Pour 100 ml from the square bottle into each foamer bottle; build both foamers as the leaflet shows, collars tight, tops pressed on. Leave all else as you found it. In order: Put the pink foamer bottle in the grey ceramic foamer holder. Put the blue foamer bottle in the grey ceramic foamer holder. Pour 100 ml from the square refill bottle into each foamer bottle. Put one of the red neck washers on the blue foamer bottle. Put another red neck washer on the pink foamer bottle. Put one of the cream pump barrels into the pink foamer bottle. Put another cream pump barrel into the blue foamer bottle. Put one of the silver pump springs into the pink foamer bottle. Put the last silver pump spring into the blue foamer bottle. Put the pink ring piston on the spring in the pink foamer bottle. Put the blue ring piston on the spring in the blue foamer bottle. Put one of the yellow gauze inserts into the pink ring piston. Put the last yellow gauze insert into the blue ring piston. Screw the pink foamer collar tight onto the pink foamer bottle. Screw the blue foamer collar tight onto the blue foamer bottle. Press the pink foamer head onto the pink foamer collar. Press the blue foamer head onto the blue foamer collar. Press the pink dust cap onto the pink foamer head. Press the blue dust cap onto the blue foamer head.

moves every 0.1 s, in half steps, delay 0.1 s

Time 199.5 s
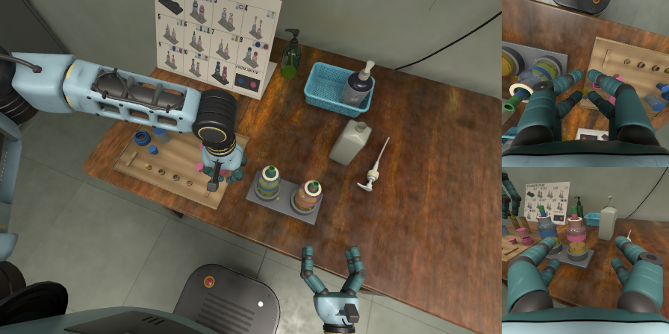C565 R547645263502507600600500498081t518451631i519549631m481549631r481451631e528609141 L492635309499600500401499514005t519510632i519489631m481488632r481511632e420563308

L615430488501480498500
L614430488499480498500m500504498r500496498e608474484
L614430488500480500500e605472474
L614430488502480499500e613476466
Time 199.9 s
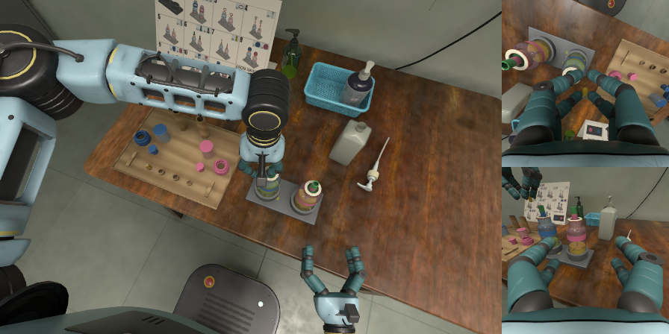C565 R547645263502507600600500498081t518451631i519549631m481549631r481451631e528609141 L512623307500600499400500501005t519510632i519489631m481489631r481511631e439559306

L614434488501480498500e611482458
L608452490501480498500e605494453
L598480491501480498500e598506451
L572520495m500504499e574520463
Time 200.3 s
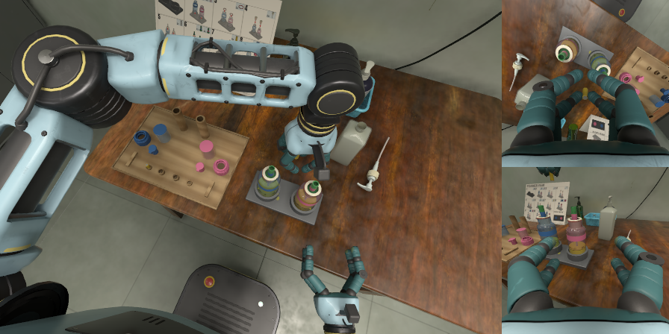C565 R547645263502507600600500498081t518451631i519549631m481549631r481451631e528609141 L531613306499600499401499490005t519510632i519489631m481489631r481511631e458557299

L545552497503492497500m500505499
L519564501
L504560501r500496499
L498540501m500505498
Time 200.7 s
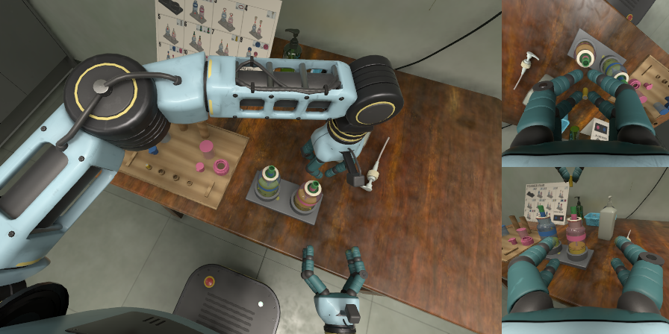C565 R547645263502507600600500498081t518451631i519549631m481549631r481451631e528609141 L540621305500600500401500484005t519510632i519489631m481489631r481511631e464562296

hold
Lr500495498
hold
L496500501500500500500r500494498
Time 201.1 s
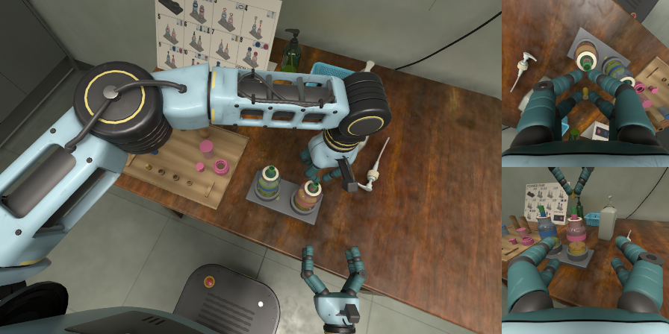C565 R547645263502507600600500498081t518451631i519549631m481549631r481451631e528609141 L540625305500600500401500485005t519510632i519489631m481489631r481511631e464564296

hold
hold
L498498499
hold
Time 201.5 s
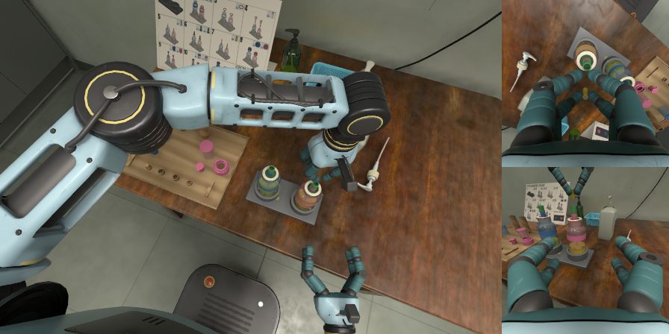C565 R547645263502507600600500498081t518451631i519549631m481549631r481451631e528609141 L540625305500600500401500484005t519510632i519489631m481489631r481511631e464564296

Lr500494498
hold
hold
hold
